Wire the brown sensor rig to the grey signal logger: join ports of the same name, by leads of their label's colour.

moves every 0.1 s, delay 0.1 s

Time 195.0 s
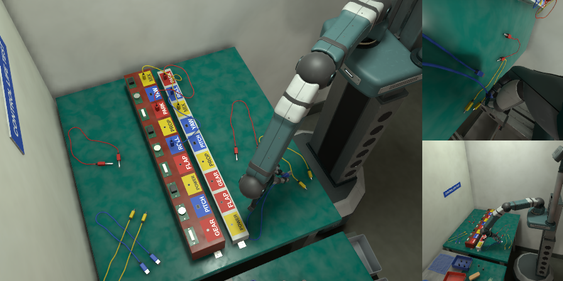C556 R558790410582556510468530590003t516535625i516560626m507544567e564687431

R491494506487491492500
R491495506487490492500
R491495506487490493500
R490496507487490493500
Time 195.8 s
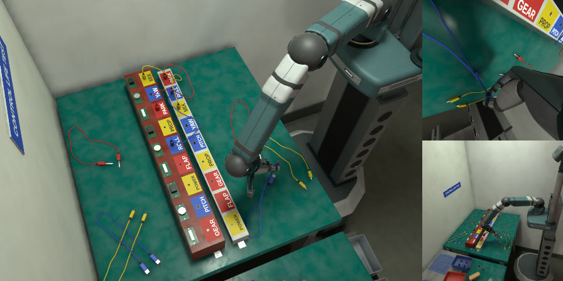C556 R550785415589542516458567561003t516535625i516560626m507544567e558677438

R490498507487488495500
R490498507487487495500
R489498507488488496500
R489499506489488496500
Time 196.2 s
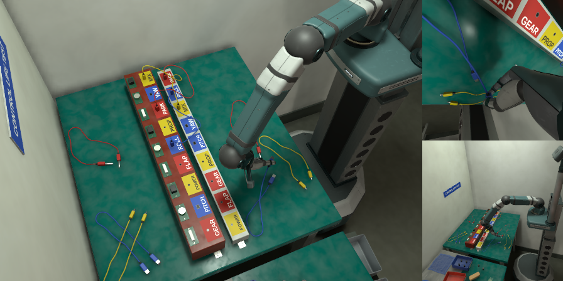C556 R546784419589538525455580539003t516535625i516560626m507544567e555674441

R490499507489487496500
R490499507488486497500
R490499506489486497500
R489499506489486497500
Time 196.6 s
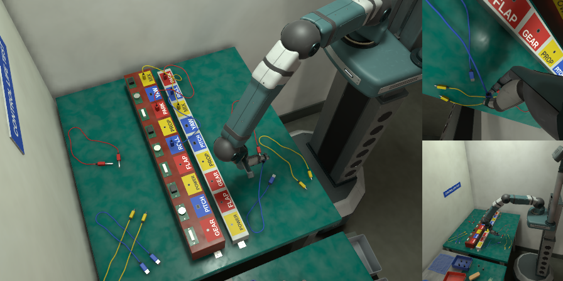C556 R540783422585538537455589511003t516535625i516560626m507544567e553672444

R489500506489486498500
R489500506490486498500
R490500506490486498500
R489501506490485498500
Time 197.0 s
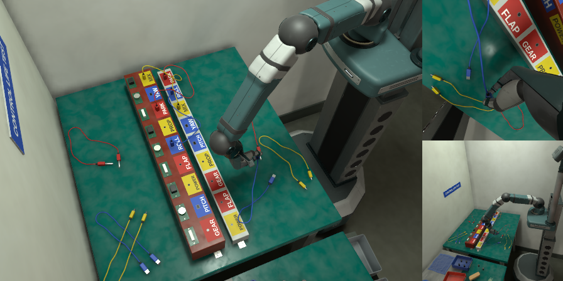C556 R536783425578541547458590490003t516535625i516560626m507544567e552671446

R489501506491485499500
R489501506491485499500
R490500506491485499500
R490501506491485500500
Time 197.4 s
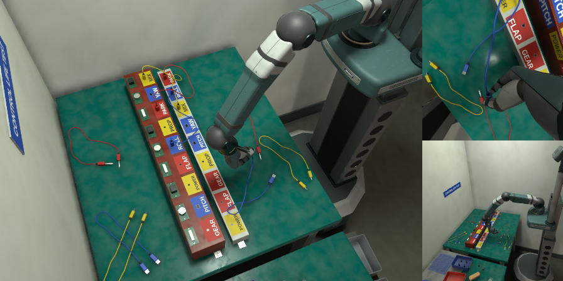C556 R530784428567547557466588468003t516535625i516560626m507544567e550669448

R490501506491484500500
R490501505492484500500
R489502505492484500500
R489502505492484500500
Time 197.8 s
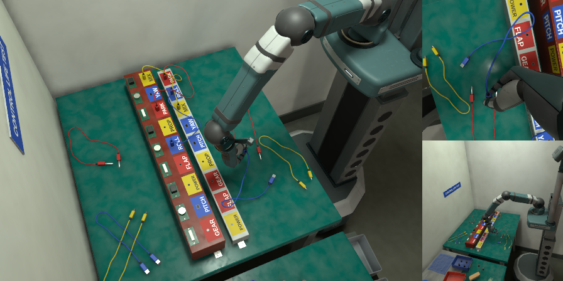C556 R525785431551556565478582447003t516535625i516560626m507544567e549667450

R489502505493484501500
R489503505493484501500
R489503505493483501500
R489504504493483501500
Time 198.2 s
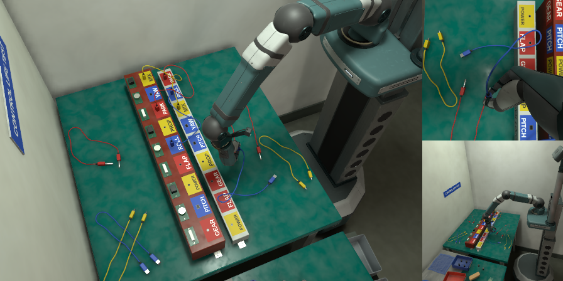C556 R519786434534564569492575435003t516535625i516560626m507544567e548666452

R489504503494484502500
R489505503494484502500
R489505503494483502500
R488506502495483502500
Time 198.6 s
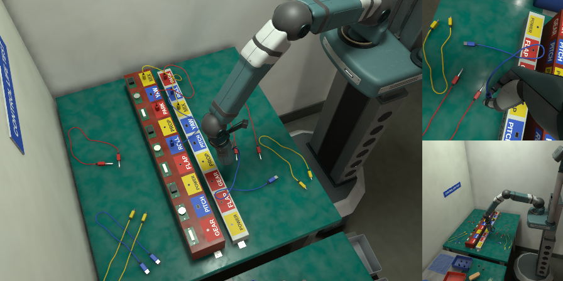C556 R513789435515571569508568427003t516535625i516560626m507544567e548666453

R487507501495483502500
R488508499495483503500
R489508498496485503500
R493505498498491501500
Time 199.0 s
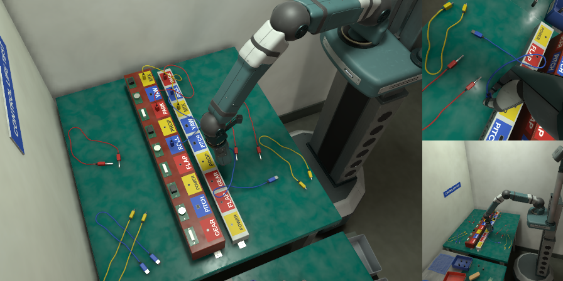C556 R507791436497576565523564427003t516535625i516560626m507544567e547667454

Rt500505498
hold
hold
hold
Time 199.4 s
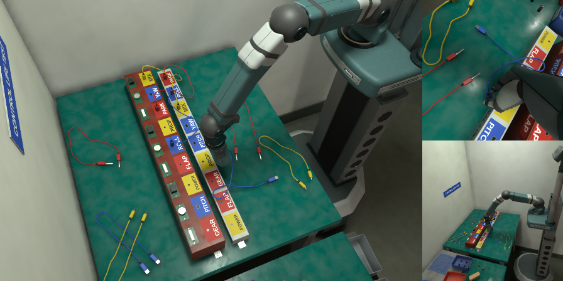C556 R505793435489578562531562428003t517535624i516560626m507544567e547668454

hold
R501500500
hold
hold
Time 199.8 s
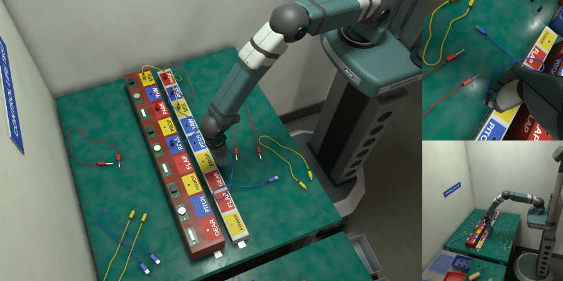C556 R505793435489578562530562428003t517535624i516560626m507544567e547668454

hold
R496499499499499502500
R492498497497497503500
R494498497496494506500
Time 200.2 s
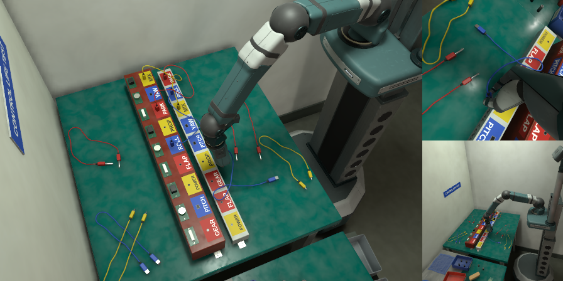C556 R504793435488578562530562428003t517535624i516560626m507544567e547668454

R498498498494492509500
R500498499493491511500
R501499500493491511500
R501499500494491511500
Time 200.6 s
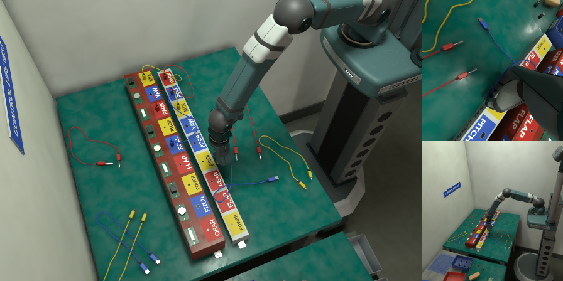C556 R502793433472580553531560426002t517535624i516560626m507544567e548662455

R501499500494490511500
R502499500494490512500
R502500500495491512500
R501500499495491512500
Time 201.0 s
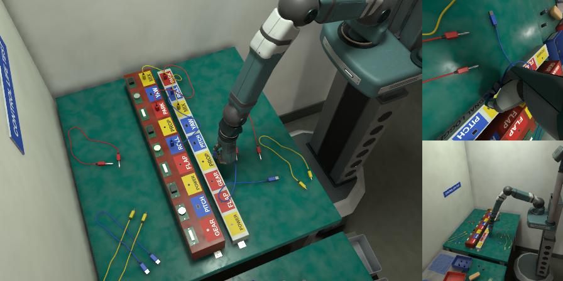C556 R502792433449577538531558425002t517536624i516560626m507544567e550656456

R500500499496491511500
R500500500498495507500
hold
hold
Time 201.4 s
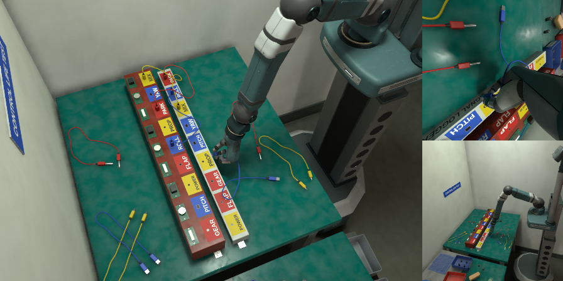C556 R502792432436571529531558425001t517536624i516560626m507544567e551655456

hold
R499495501497507499500i500494498
R498491502494514498500t499505499
R496490503493516498500m500500499
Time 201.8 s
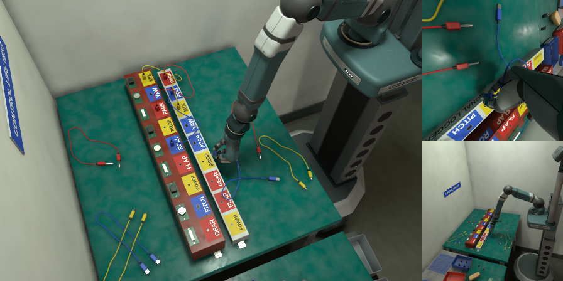C556 R502790432439573531526556421001t517536624i516560625m507544567e551654456

R495492504494517498500i501494498
R494493504494517497500
R493494504494517497500
R493495505494517498500
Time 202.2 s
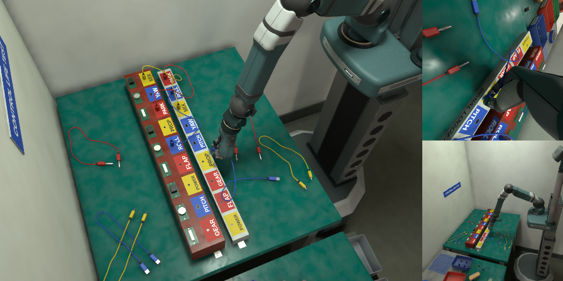C556 R500787434451578538506547412001t516536624i516559625m507544566e552651458

R493495506493516498500
R492495505493516498500
R491495505493517498500
R491496506493516498500
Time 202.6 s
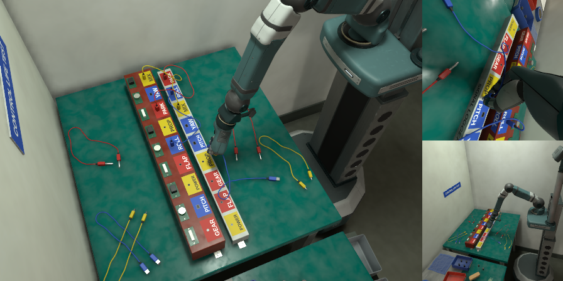C556 R497786436462583541487539409001t516536624i516559625m507544566e551650461

R491496506493516498500
R491496506493516498500
R492497506493516498500
R492498506493517498500
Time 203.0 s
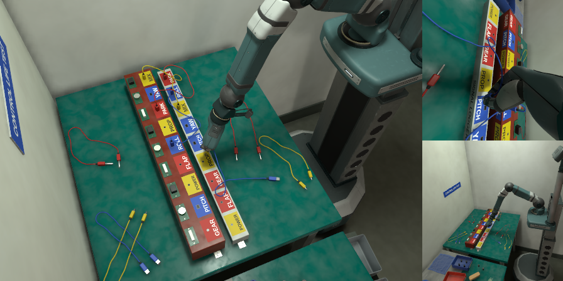C556 R494784439475588540466530411001t516536624i516559625m507544566e549649464

R491498506493517498500
R491498506493516498500
R492498506493516498500
R492498506493516498500
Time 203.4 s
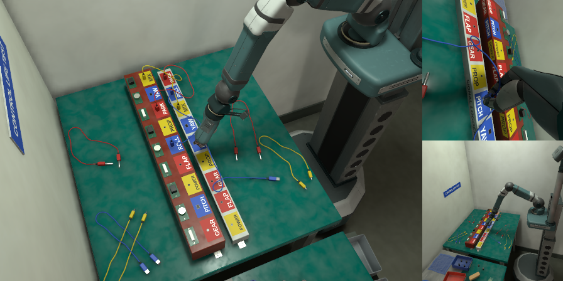C556 R490783441489594533442522421001t516536624i516559625m507544566e548650467

R491499507493516499500
R491500507492516499500
R492500506492516498500
R493500506492516498500
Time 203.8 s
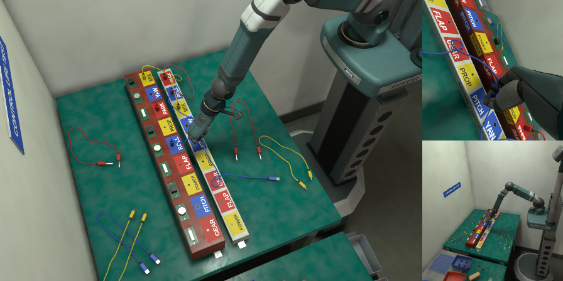C556 R487783443499597524425515436001t516536624i516559625m507544566e546650469

R493501506492516499500
R493502506492516499500
R493504506492516498500
R494506506492516498500
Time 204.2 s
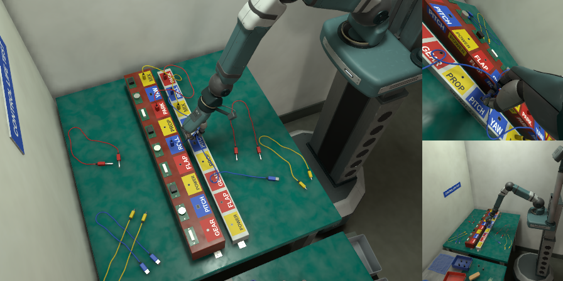C556 R484784445506599511412510455001t516536624i516559625m507544566e545651472

R496507504492514499500
R498505502495509500500
hold
hold
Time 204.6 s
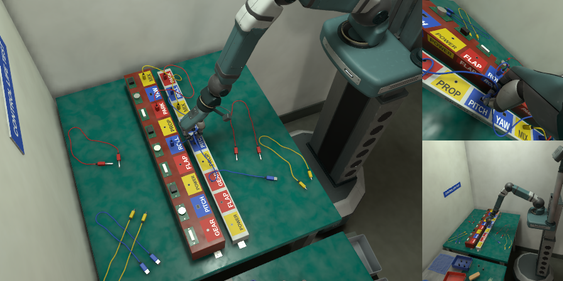C556 R483786446509600500405508469001t516536624i516559625m507544566e543654473

hold
R500501500504493502500
R501502499507486503500
R501502497508484504500
R501502497508484504500
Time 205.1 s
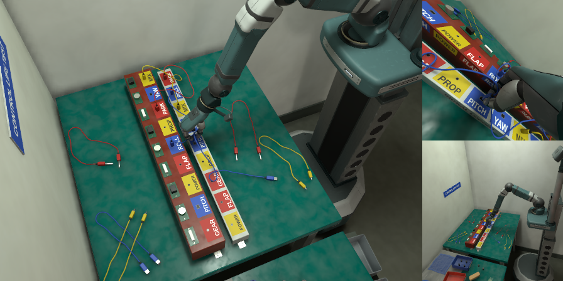C556 R483787446506600506409508460001t516536624i516559625m507544566e543654472

R501502498508484504500
R501502498508485504500
R500503498505491503500
R500504499
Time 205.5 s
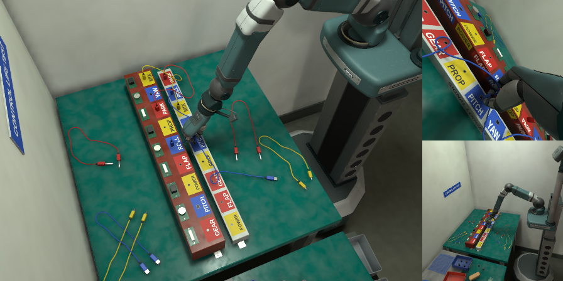C556 R483788446498598518418508443001t516536624i516559625m507544566e543655471

R502503499
R503501499500500500500
R502500498500499500500
R500501496
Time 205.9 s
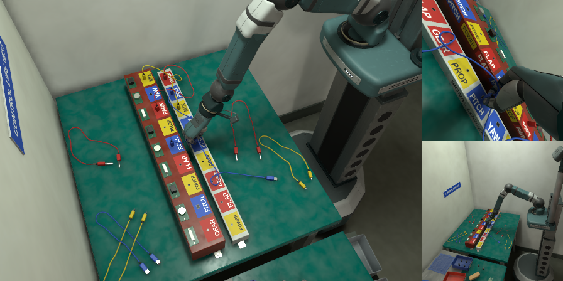C556 R483789445495598520421508439001t516536624i516559625m507544566e543656470

R500501497499502499500
R501500498497505498500
R500500499495509497500
R499501500493513496500
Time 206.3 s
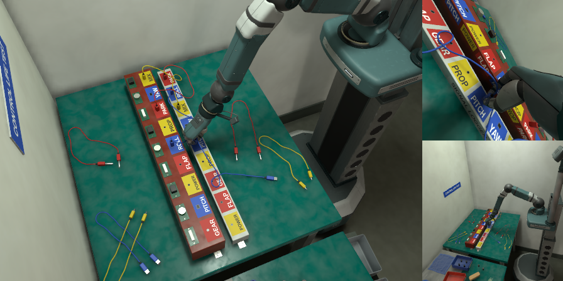C556 R483789444496598519421508440001t516536624i516559625m507544566e543656470

R499501501494513496500
R499502503495510497500
R499502503497506498500t501507498i501493498m500500499
R499503504499503499500t501506498
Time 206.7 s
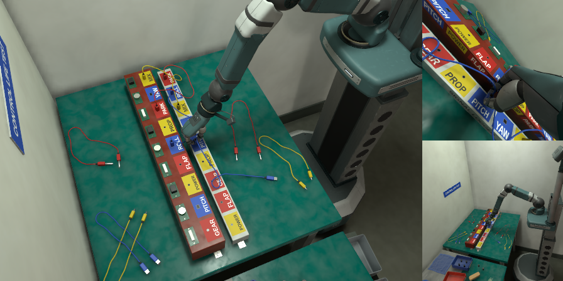C556 R483789444504599510412508454001t515536624i516559625m507544566e542656471

R499503504t501507498i501492498m500500498
R499503504500501500500t500508497i501491497
Rt501510497i502489497
Rt500511497i502488496m500500499
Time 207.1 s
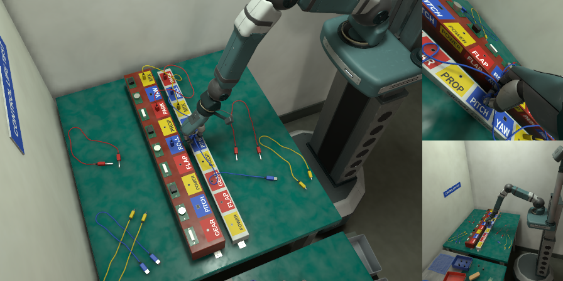C556 R482789445505600508410508458001t516536624i516559625m507545564e542657472

Rt500512496i502487495
hold
R501503501t501515494i503484494
R501505501t502523490i504477490
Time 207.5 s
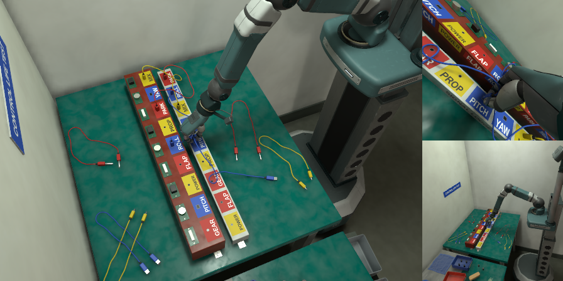C556 R482790446505600507409508458000t516537624i516559625m507545563e542657472

R501507501i505476489
R502509501500500499500t502523490
R501509500
R500508500
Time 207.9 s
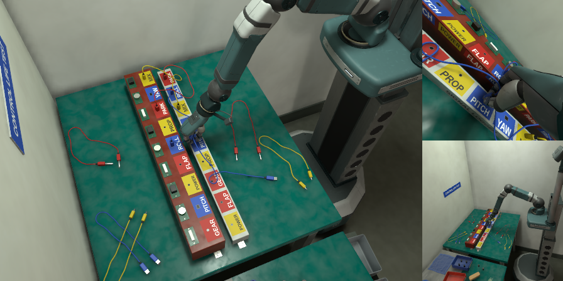C556 R482791446506600507409508459000t517538623i516558625m507545563e541658472

R500507500
R501507499
R502506499
R503506500
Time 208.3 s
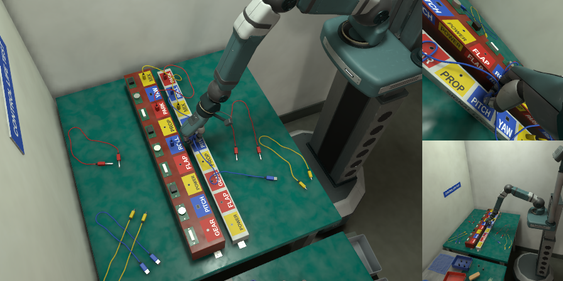C556 R482792445506600507409508459000t517537623i516558625m507544563e541659471

R504506501
R503506503
R502506504
R501506503
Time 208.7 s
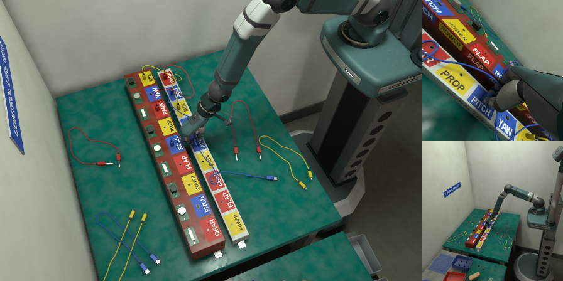C556 R482792446505600507409508459000t517538623i516558625m507544563e541658471

R500507502
R501506501
R502506500
hold
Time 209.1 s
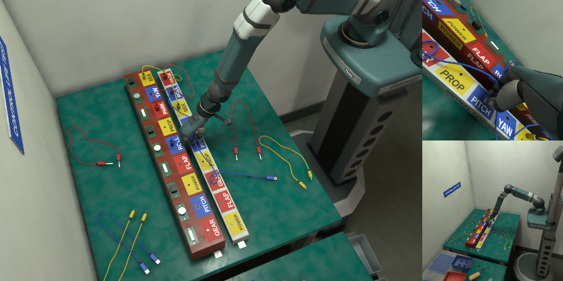C556 R482792446505600507409508459000t517537623i516558625m507544563e541659471

hold
R501507501
R501508501
hold
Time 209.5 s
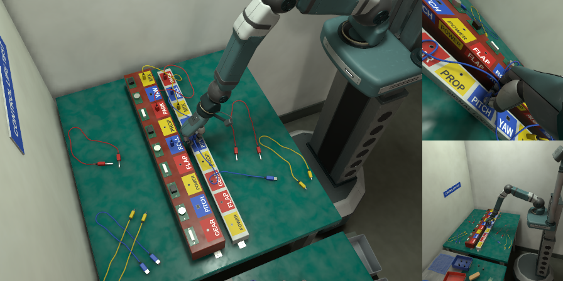C556 R482792446505600507409508459000t517537623i516558625m507544563e541659471

hold
R501504500
R500500500i504477490
Rt501515494i503484494m500500502
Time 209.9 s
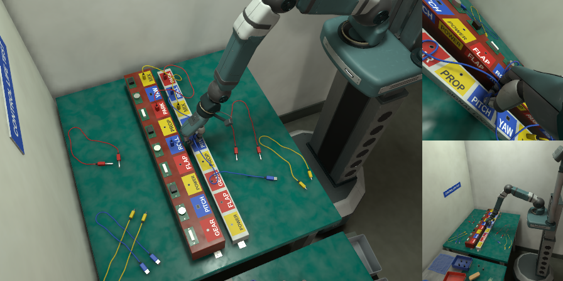C556 R482792446506600507409508459000t517537623i516558625m507544563e541659471

Rt499501499i500498499m500500504
Rt498490501i498508501m500500507
Rt498489501i498509501m500499505
Rt498489501i499509501
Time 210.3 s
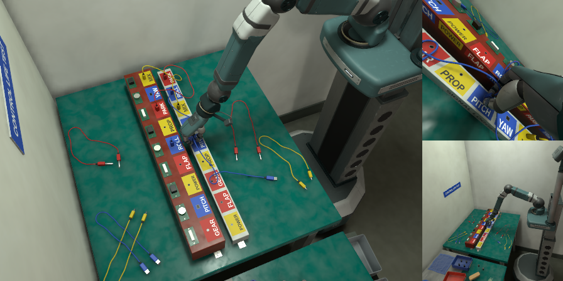C556 R482792446506600508409509459006t516533624i516562625m507544568e541659471

Rt500495500m499500502
R500500500t500499500i500504500m499500502
Ri500500499m500500502
Rm500500502
R500498500i500499500m500500502
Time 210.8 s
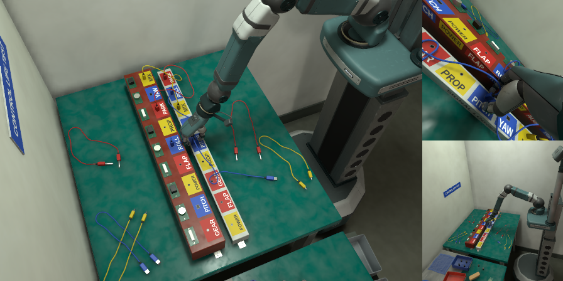C556 R482792446506600508409509459016t515526624i515569626m506544572e541659471

R500492500m500500502
R499485500
R499477499i500499500m500500501
R499471499
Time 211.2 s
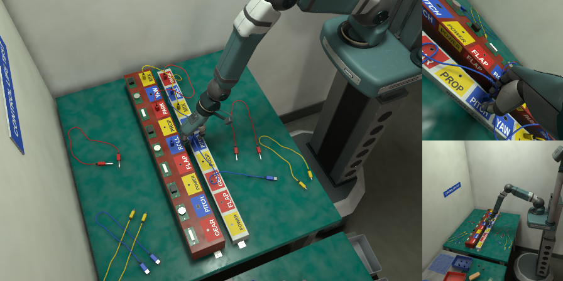C556 R482789446506600508409509459015t515526624i515568626m506543574e542656472

R499469498
R499472498
R499483499
hold
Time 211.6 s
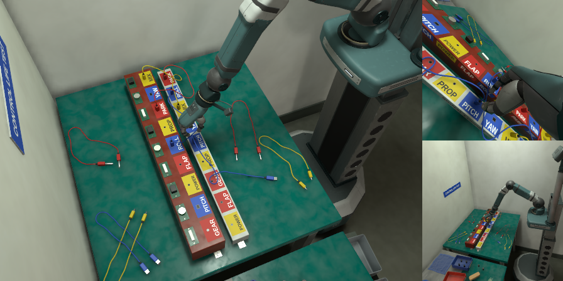C556 R482776445506600507409508458015t515526624i515568625m506543574e547647473

R500500500
hold
R500499500t500505500i500495500
R502495499499505495500
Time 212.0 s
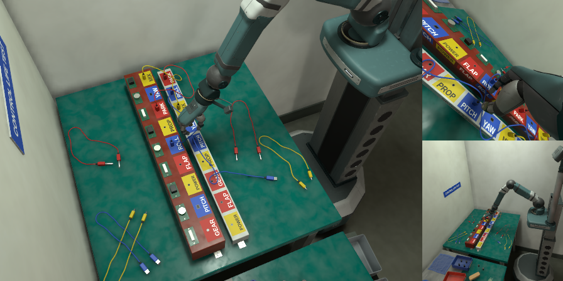C556 R482775445506600507409509458015t515526624i515568625m506543574e547646473

R504491498497511490500t500505500i500495500
R506491497497514488500t500502499
R509494495497514488500t501505498i501494498m500500499
R511497493498513488500t500501500i500498500m500500501
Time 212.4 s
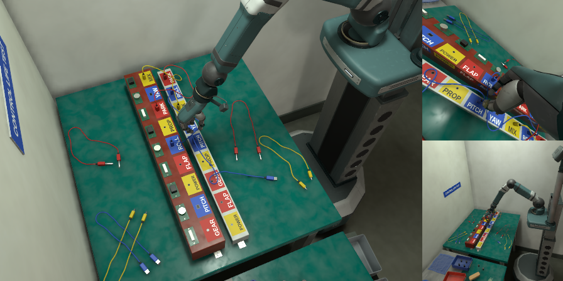C556 R484772444521598501406521473007t515531624i515562626m506543574e548644474

R512498492498513488500t500504500i500495499m500500499
R514500492499514488500t500507499i501493498m500500497
R516501492500514488500t500498500i500501500m500500501
R516502491501514488500t499497501i499504501m500500501
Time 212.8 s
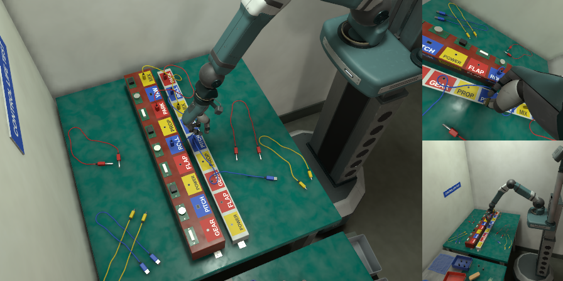C556 R491771440538592493408537492000t516537623i516555624m506543572e549644472

R517503491501514488500m500500502
R518503491502515488500
R518504490503515489500
R519505490504514489500
